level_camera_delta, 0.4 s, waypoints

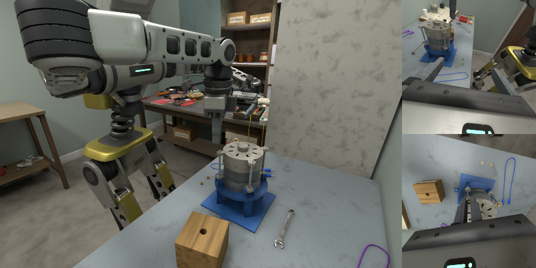R 39 212 476, 0 100 1, 22 -1 98, 9. L 123 228 756, -56 35 -75, -80 0 60, 110. Base. Camera 426, -1 39 92, 100 2 0

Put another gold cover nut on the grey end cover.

R574501443500475500491 L500500500 B500500500
